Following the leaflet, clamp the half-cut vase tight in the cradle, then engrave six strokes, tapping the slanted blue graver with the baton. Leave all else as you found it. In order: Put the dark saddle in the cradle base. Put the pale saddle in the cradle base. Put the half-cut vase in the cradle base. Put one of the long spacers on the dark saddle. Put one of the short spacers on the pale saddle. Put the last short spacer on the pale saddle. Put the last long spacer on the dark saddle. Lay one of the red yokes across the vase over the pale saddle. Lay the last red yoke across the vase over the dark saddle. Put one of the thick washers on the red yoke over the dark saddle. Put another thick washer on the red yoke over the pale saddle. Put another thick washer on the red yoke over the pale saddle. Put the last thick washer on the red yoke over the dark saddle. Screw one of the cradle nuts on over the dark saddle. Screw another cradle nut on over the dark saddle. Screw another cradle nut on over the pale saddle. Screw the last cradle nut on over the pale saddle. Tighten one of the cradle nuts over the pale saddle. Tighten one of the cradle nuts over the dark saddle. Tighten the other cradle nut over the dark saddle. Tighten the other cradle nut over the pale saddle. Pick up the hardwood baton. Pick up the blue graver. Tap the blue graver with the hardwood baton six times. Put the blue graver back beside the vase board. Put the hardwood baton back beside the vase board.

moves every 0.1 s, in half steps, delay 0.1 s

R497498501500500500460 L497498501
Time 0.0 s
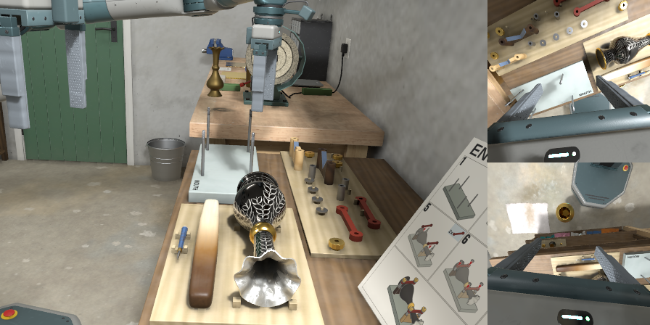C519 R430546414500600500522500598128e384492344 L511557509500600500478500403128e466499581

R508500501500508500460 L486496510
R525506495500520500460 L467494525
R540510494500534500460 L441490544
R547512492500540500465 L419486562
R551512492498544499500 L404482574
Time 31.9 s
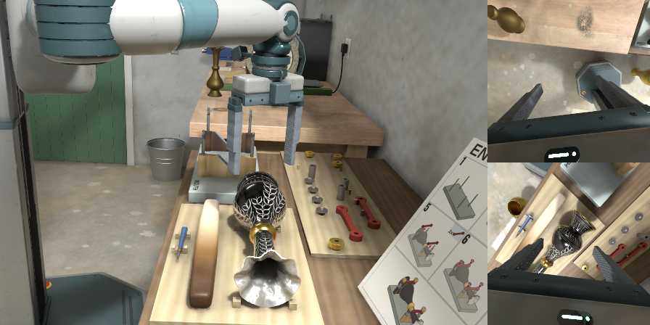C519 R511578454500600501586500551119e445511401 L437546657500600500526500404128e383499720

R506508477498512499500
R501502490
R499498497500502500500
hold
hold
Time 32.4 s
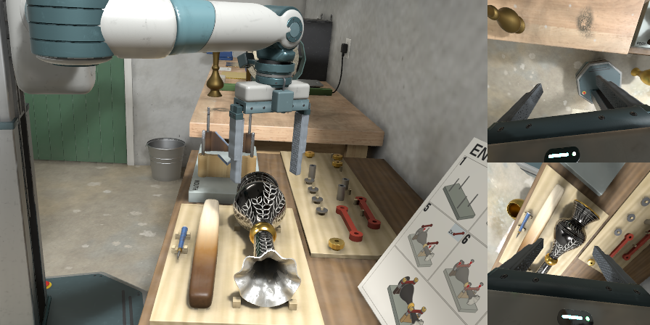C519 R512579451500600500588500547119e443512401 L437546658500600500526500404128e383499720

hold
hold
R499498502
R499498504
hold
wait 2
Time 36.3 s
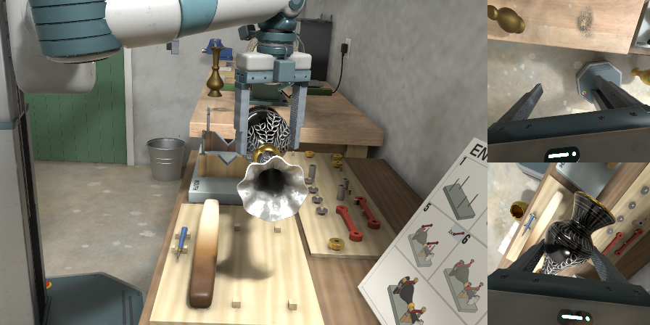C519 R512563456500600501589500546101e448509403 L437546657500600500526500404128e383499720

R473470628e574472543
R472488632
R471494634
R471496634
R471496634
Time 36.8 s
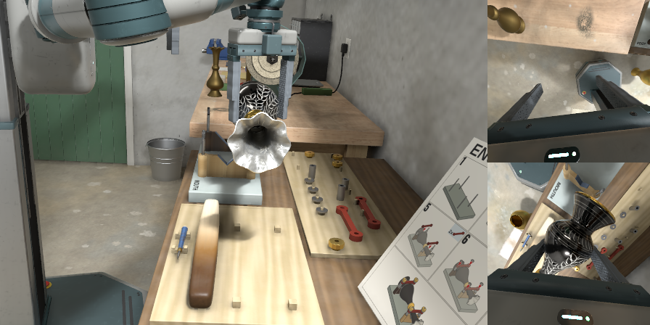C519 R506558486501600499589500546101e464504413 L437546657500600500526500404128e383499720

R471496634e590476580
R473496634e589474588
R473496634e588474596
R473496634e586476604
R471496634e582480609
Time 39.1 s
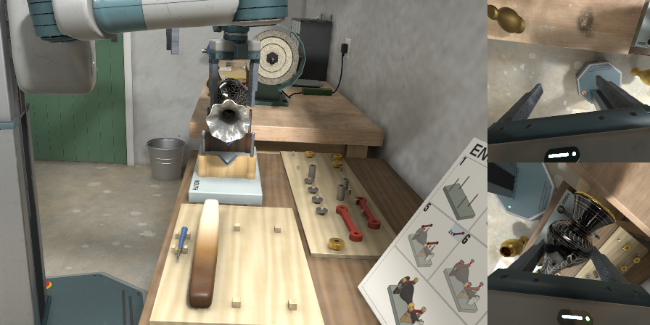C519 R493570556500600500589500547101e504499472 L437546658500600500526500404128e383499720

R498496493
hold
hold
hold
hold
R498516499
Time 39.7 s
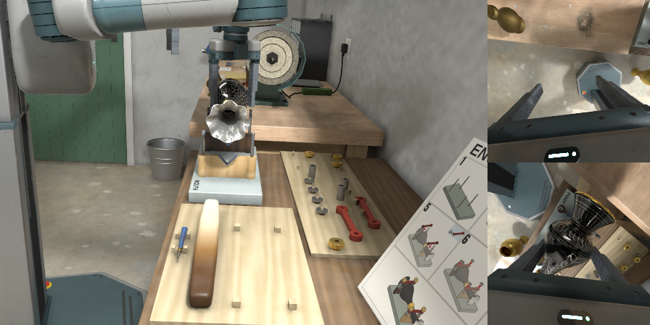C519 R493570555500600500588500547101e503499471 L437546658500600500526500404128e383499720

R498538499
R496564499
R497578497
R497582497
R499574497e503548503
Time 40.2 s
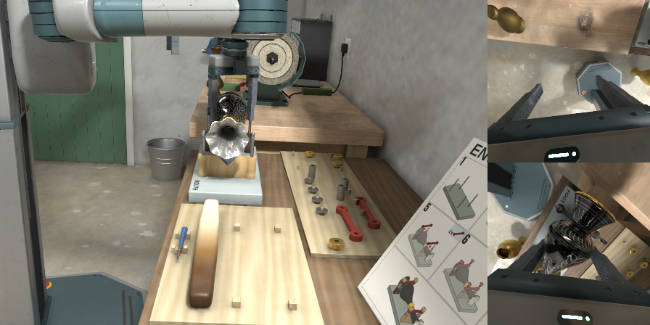C519 R493583555500600500588500547101e504508472 L437546658500600500526500404128e383499720

R499556497e501534503
R499538497e501520504
R496526499
R496518499
hold
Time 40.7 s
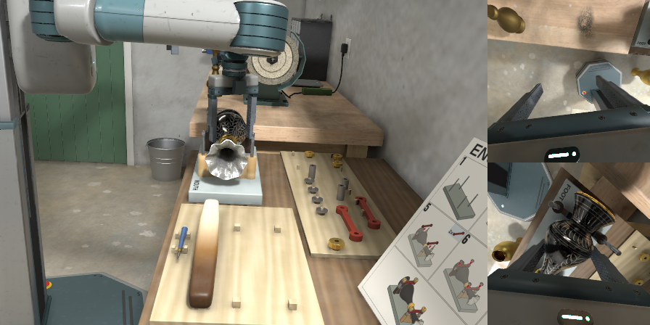C519 R493593555500600500589500547101e504514472 L437546658500600500526500404128e383499720

R499502497
hold
hold
hold
R499498497500500500512
hold
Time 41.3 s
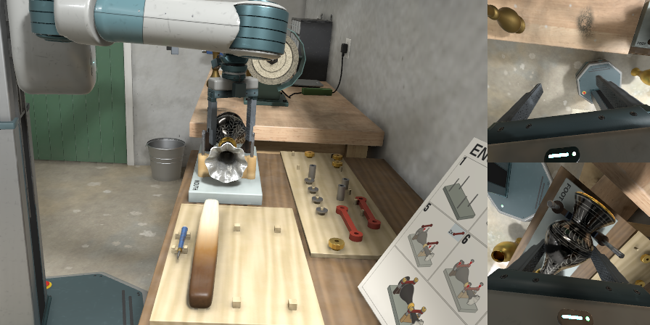C519 R493594555500600500589500547102e504514472 L437546658500600500526500404128e383499720

hold
hold
R497488497
R496470499
R498438499
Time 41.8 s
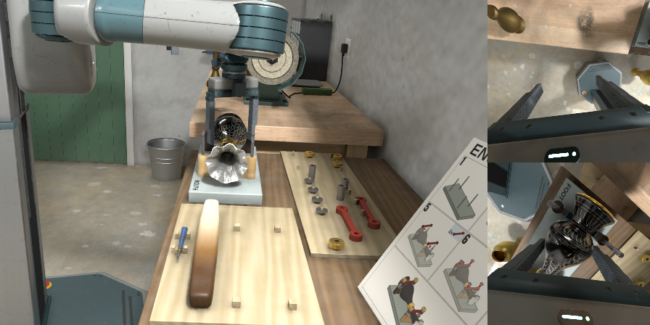C519 R493593555500600500589500547113e504513472 L437546658500600500526500404128e383499720

R498410499
R501388496
R506380494500502500500e492426491
R530402485500508500500
R568444474500514500500
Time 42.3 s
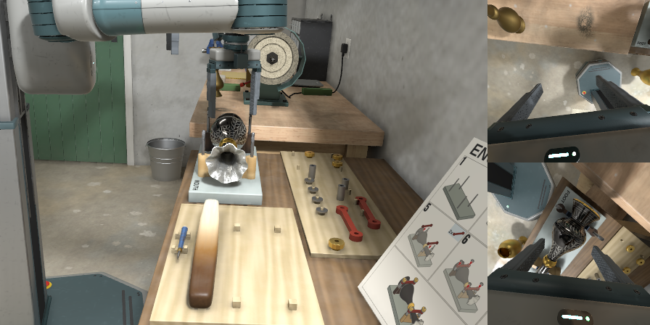C519 R495571555501600500589499545113e503500470 L437546658500600500526500404128e383499720

R597486462499522502460
R614508455500524500460
R617522452500526500460
R614534455501526498467
R609548458501528498500e497526484
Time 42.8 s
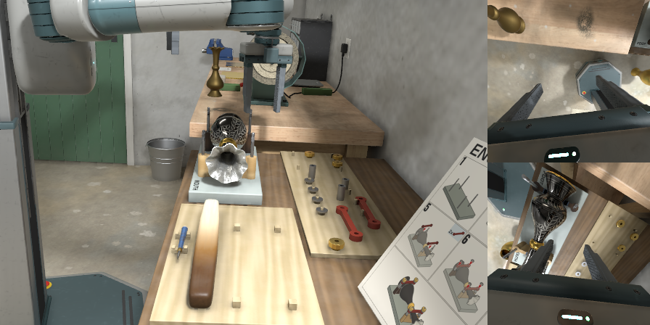C519 R518572546499600500596501529044e501503463 L437546658500600500526500404128e383499720

R604560460501526498500
R599568461499526497500
R595572462499526497500
R585566465499524497500
R573556471501520498500
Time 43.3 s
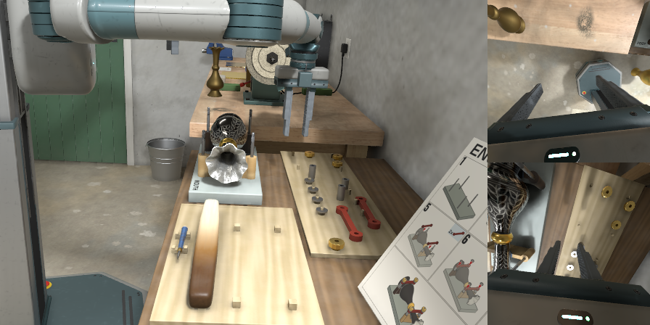C519 R539586538499600500600501510040e501510463 L437546658500600500526500404128e383499720

R556542478501514498500
R539530483501510498500
R525518489
R513508494
hold
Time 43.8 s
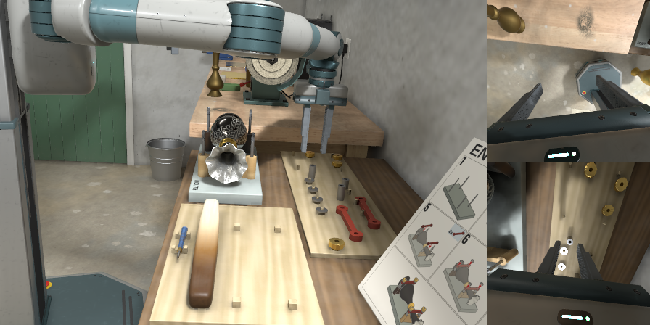C519 R548592535499600500600501503040e502514464 L437546658500600500526500404128e383499720

hold
hold
hold
hold
R497498501
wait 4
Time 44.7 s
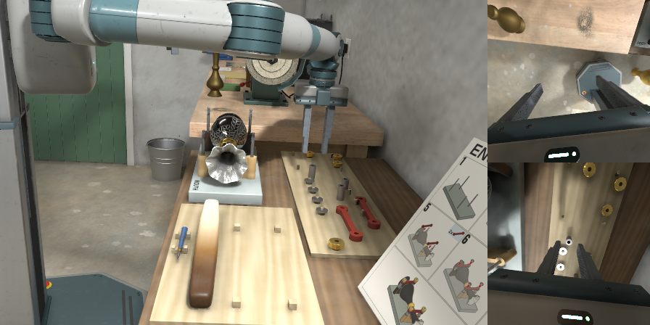C519 R548592535500600500600500503040e502514464 L437546658500600500526500404128e383499720

R499514497501502498497
R499532497
R499550497500500500497
R499556497
R498550499500500500497
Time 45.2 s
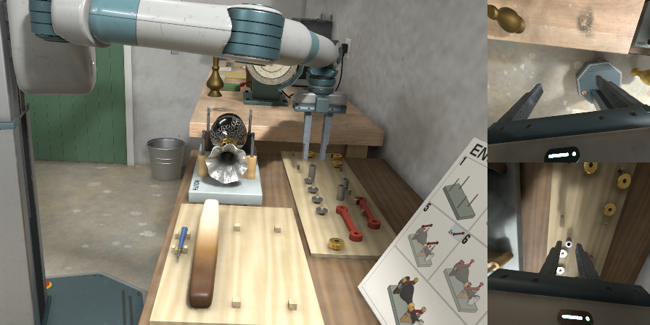C519 R548600535500600500600500502034e502517465 L437546658500600500526500404128e383499720

R499536497
R498520499
hold
hold
R499498497500500500497
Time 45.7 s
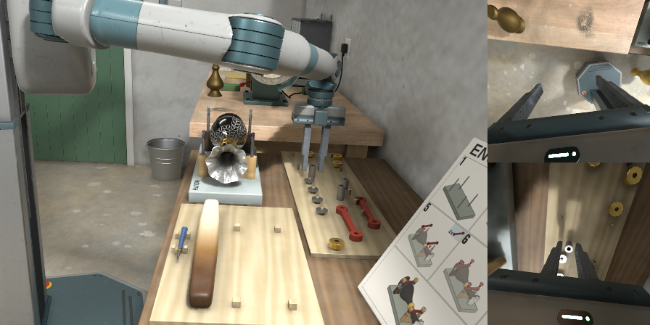C519 R548605535500600500600500502031e502520465 L437546658500600500526500404128e383499720

hold
R499498497500500500497
hold
R498498499500500500497
hold
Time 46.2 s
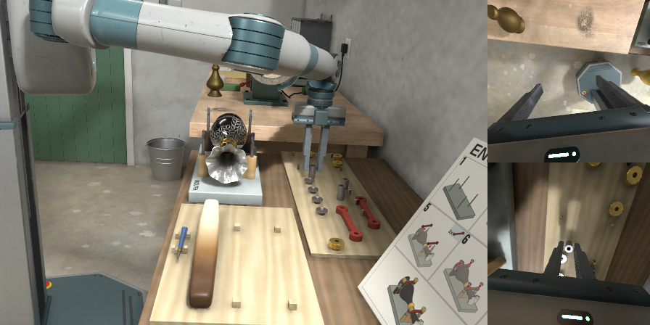C519 R548605535500600500600500502022e502520465 L437546658500600500526500404128e383499720

R498498499500500500497
hold
R498498499501500498497
hold
R499498497500500500497
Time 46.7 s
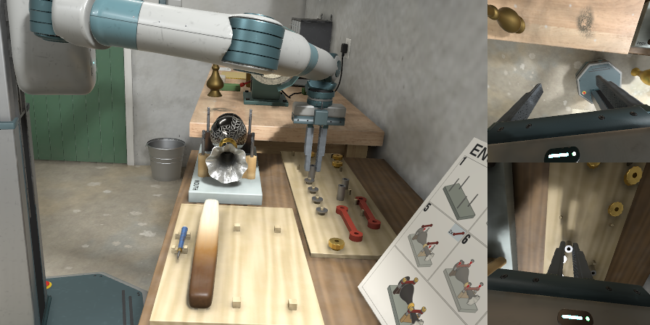C519 R548605535500600500600500502018e502520465 L437546658500600500526500404128e383499720

R499498497
hold
hold
R498476499
R495452503
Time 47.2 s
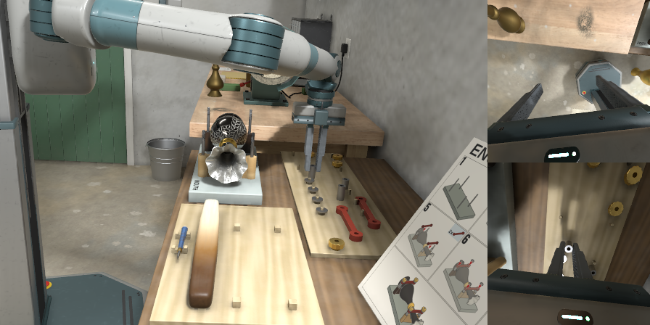C519 R548604535500600500600500502018e502520465 L437546658500600500526500404128e383499720

R480422515
R458406531e504450506
R438400547e503444509
R426402558
R418408564
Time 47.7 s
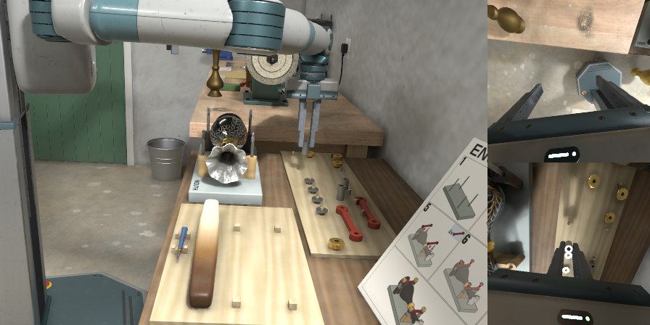C519 R538584544501600500600499502018e502510465 L437546658500600500526500404128e383499720

R417410567
R414412569
R412418568
R407434573
R406454574
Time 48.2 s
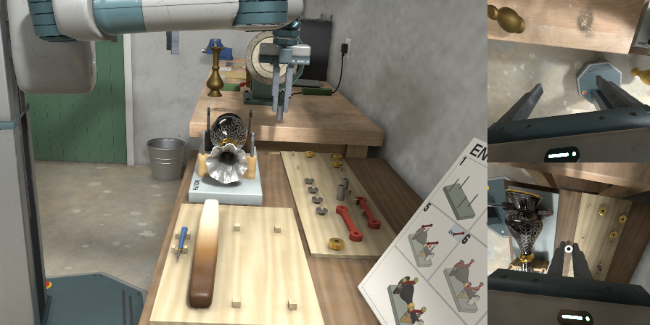C519 R519567559500600500600500502018e504500474 L437546658500600500526500404128e383499720

R412474570e509474562
R426488560e508482559
R444500543
R462508525
R479506512
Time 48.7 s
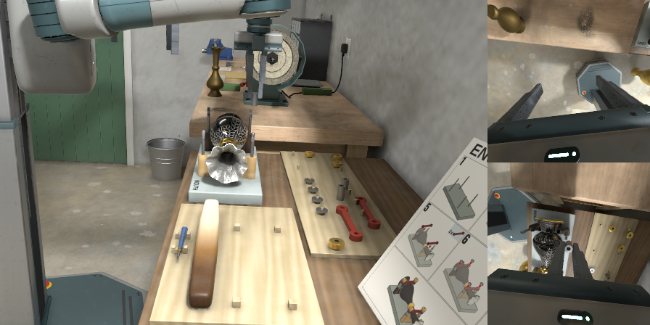C519 R507565570500600499600500502018e506496485 L437546658500600500526500404128e383499720

hold
hold
hold
R499504497
R501510498
R499514497
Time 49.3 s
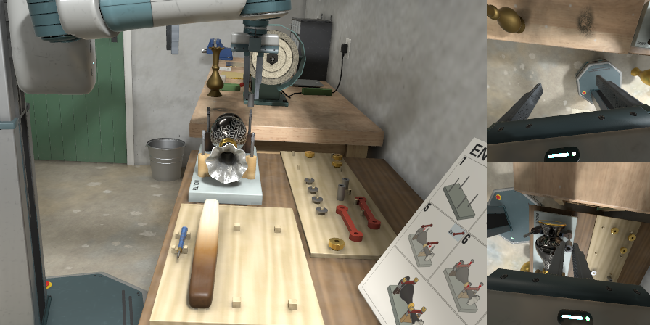C519 R506567570500600500600500502018e506497485 L437546658500600500526500404128e383499720

R499516497
R499518497
R499522497
R499538497
R499554497
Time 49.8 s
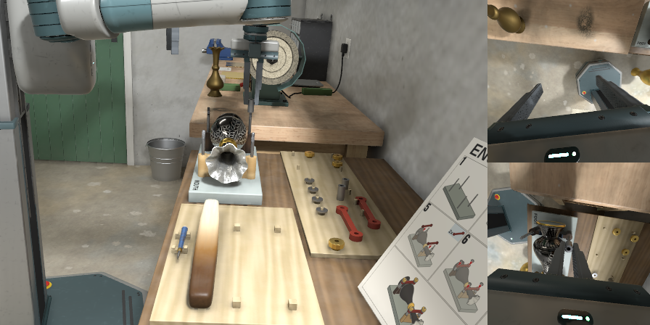C519 R506572570500600500600500502018e506500486 L437546658500600500526500404128e383499720

R499566497
R499566497
R499556497
R499542497
hold
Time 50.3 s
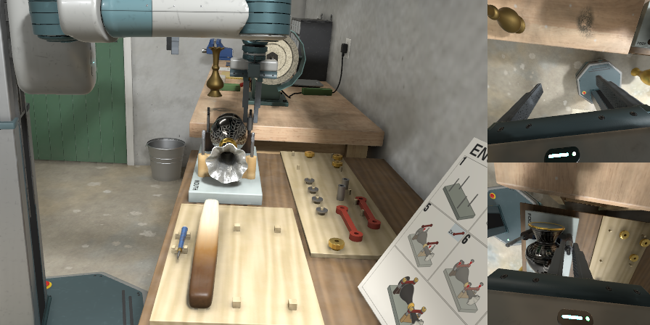C519 R506586570500600500600500502018e507508486 L437546658500600500526500404128e383499720

R499508497
hold
hold
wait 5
R499500497500500500510
R499500497500500500506
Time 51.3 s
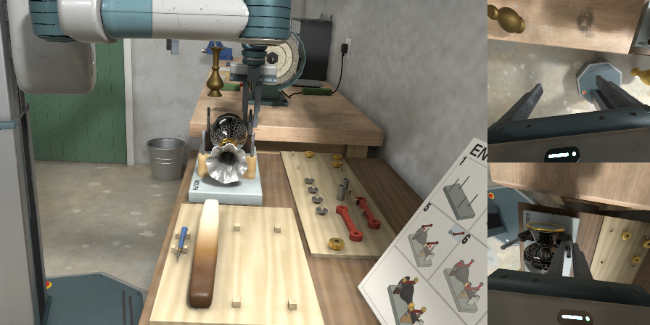C519 R506586570500600500600500502025e507509486 L437546658500600500526500404128e383499720

hold
hold
R499488497
R497468497
R499440497
R499410497
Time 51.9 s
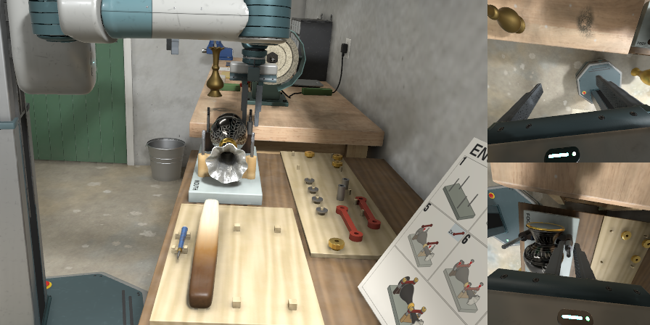C519 R506584570500600500600500502024e507507486 L437546658500600500526500404128e383499720

R513408485e494444487
R540432462
R568470440500500500517
R586502425
R594522419
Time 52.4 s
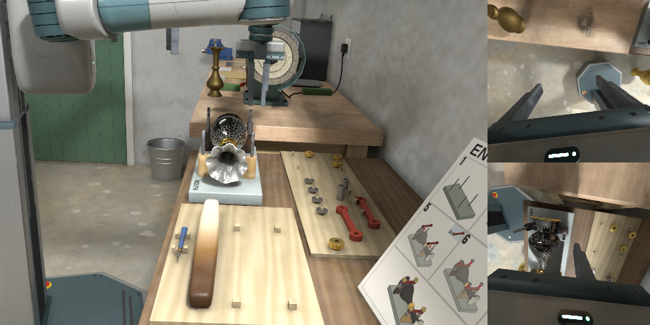C519 R513570564500600500600500502039e505500478 L437546658500600500526500404128e383499720

R594534419
R591538420
R591540420
R591542420
R591544420
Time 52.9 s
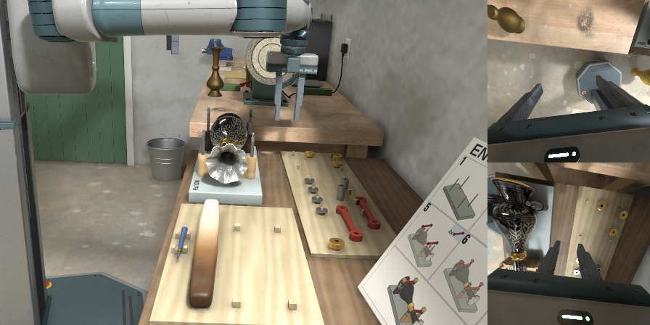C519 R536578546499600500600501502041e503507467 L437546658500600500526500404128e383499720

R591544420
R591544422e496524486
R589544422e498522493
R586544425e500522500
R579540433
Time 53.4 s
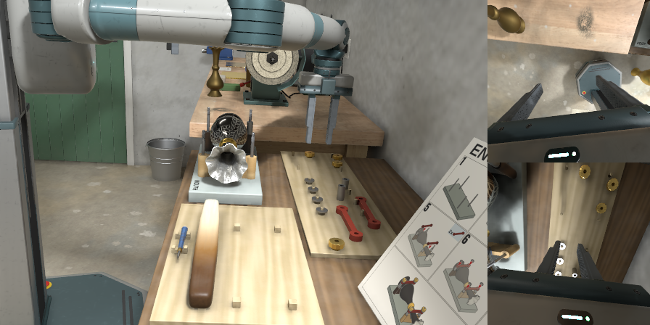C519 R555589529499600500600501502041e502512464 L437546658500600500526500404128e383499720

R567534444
R552528458
R535522469
R521512480
hold
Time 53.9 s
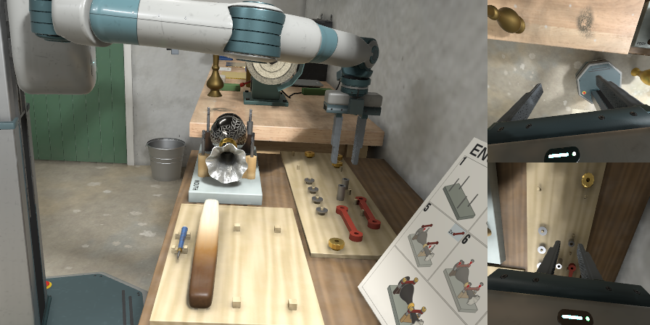C519 R567595520499600500600501502041e502516465 L437546658500600500526500404128e383499720

hold
hold
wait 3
R497498501
hold
hold
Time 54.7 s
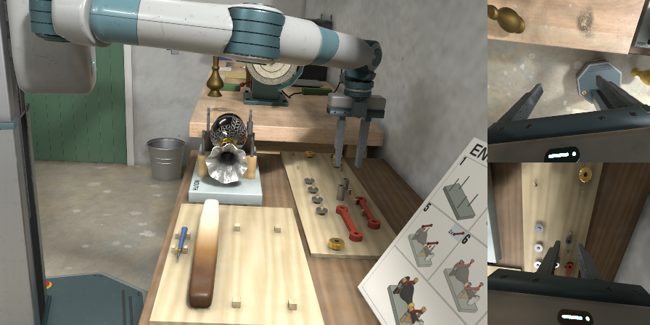C519 R567595520500600500600500502041e502516465 L437546658500600500526500404128e383499720

R498516499500500500497
R498532499
R498550499
R500554500501500498497
R498550499
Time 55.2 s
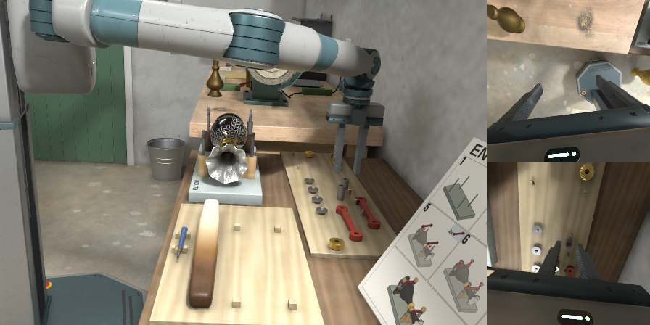C519 R567604520500600500600500502035e502519466 L437546658500600500526500404128e383499720

R498538499501500498497
R498520499
hold
hold
R498498499500500500497
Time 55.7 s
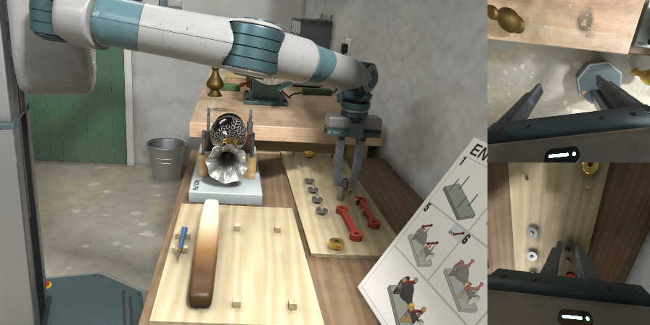C519 R567607520500600500600500502029e502522466 L437546658500600500526500404128e383499720

hold
R498498499500500500497
hold
R498498499500500500497
hold
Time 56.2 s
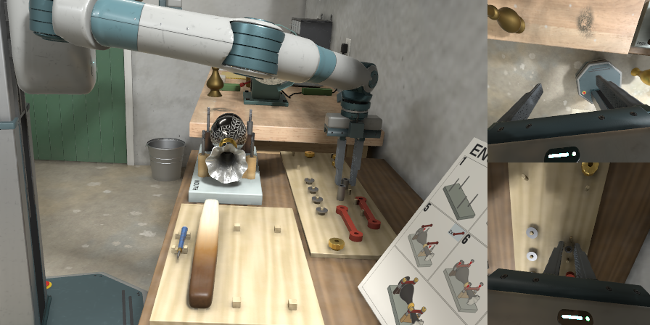C519 R567607520500600500600500502023e502522467 L437546658500600500526500404128e383499720

R498498499500500500497
hold
R498498499500500500497
hold
R499498497500500500497
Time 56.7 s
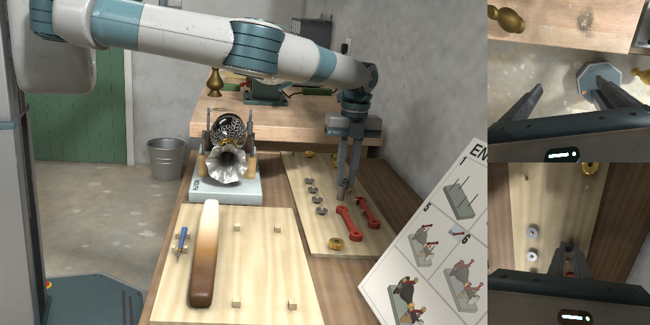C519 R567607520500600500600500502018e502522467 L437546658500600500526500404128e383499720

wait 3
R498478499
R494456500
R475428498
R451416496
R423412496
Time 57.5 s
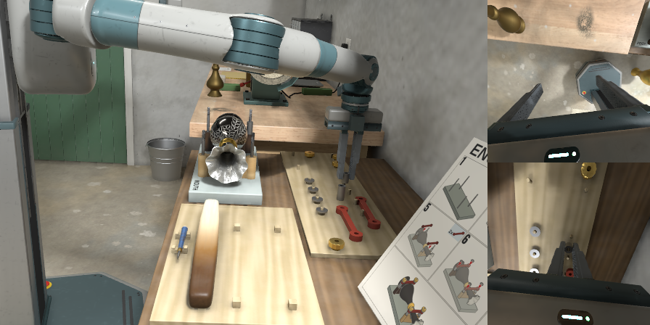C519 R565600520500600500600500502018e501517463 L437546658500600500526500404128e383499720

R403418495
R392422494e471456436 Le504500499
R391424494
R388426495
R388426495
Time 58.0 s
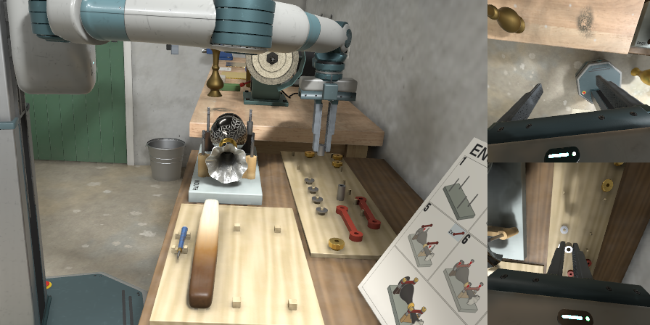C519 R545583519501600500600499502018e495508448 L437546658500600500526500404128e383499720

R388428495
R386432494
R384448494e473472462
R384464496
R394486495
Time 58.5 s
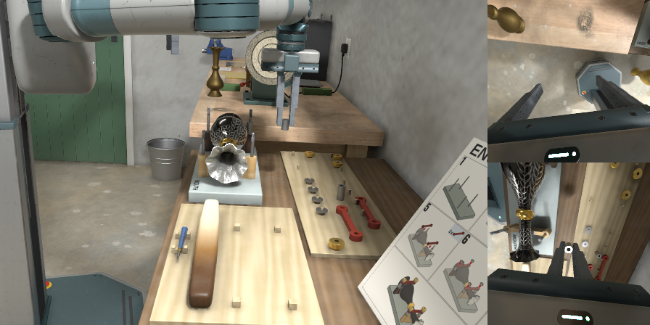C519 R521569518501600500600499502018e488502438 L437546658500600500526500404128e383499720

R413502497
R444514496
R469522498501500503500
hold
R494510498
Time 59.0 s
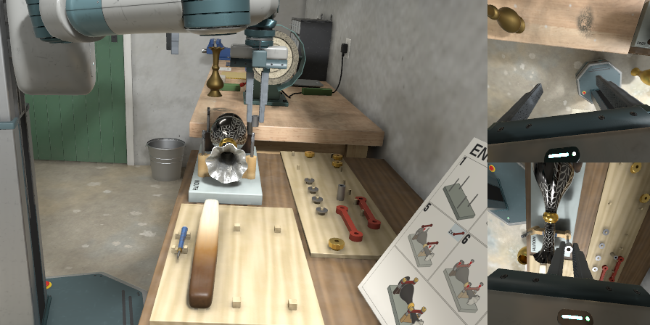C519 R507571518501600500600499502018e486503435 L437546658500600500526500404128e383499720

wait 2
R498498499
hold
R498500499
R499506502
R499510502
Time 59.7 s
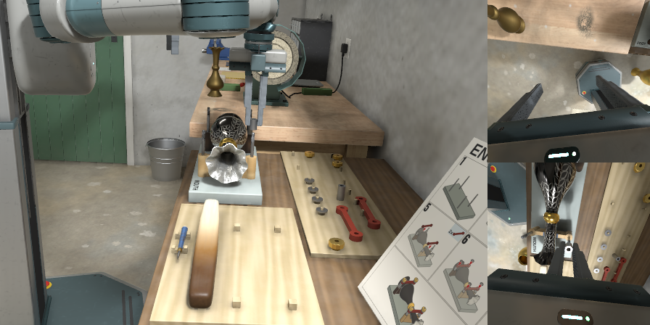C519 R507572518500600500600500502018e486503435 L437546658500600500526500404128e383499720

R499512502
R498512499
R498514499
R498524499
R498540499
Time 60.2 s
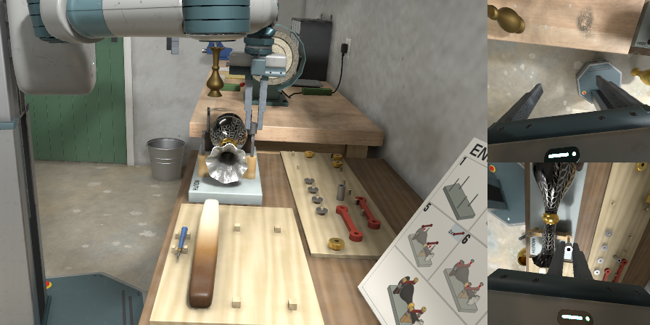C519 R507575518500600500600500502018e487505436 L437546658500600500526500404128e383499720

R498554499
R498560499
R498554499e504522506
R498542499
R498526499
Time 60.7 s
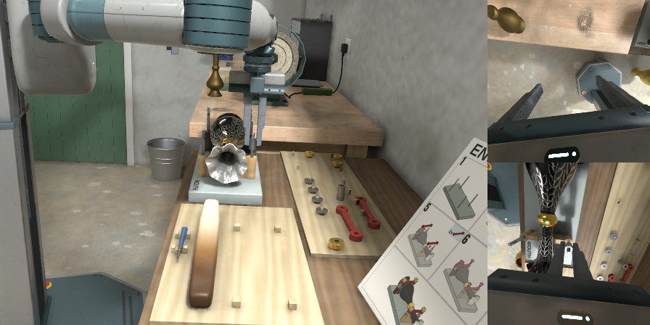C519 R507586518500600500600500502018e487510436 L437546658500600500526500404128e383499720

R496514499
R498504499
hold
hold
R498498499500500500513
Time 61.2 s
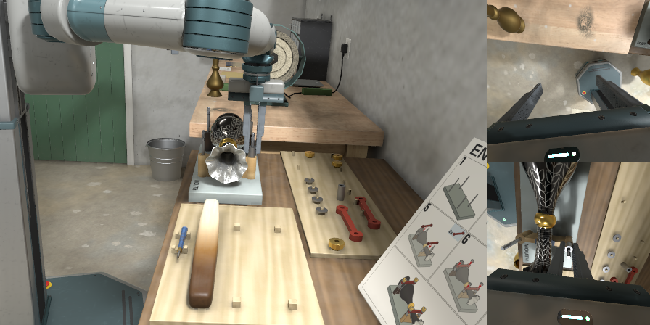C519 R507589518500600500600500502018e487511436 L437546658500600500526500404128e383499720

hold
hold
hold
R498494499
R498478499
R498454499
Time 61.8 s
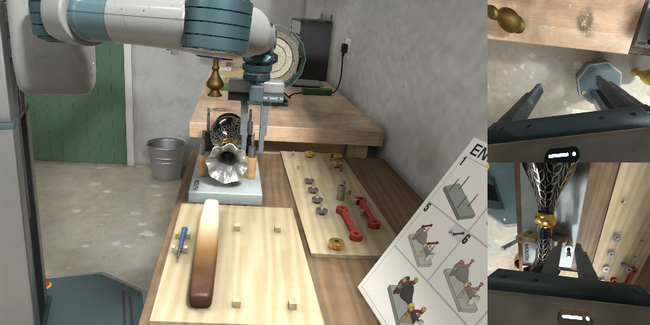C519 R507588518500600500600500502031e487511436 L437546658500600500526500404128e383499720

R498422499
R502400494
R518406477
R540430456500500500510e480470477
R562468432e473484468
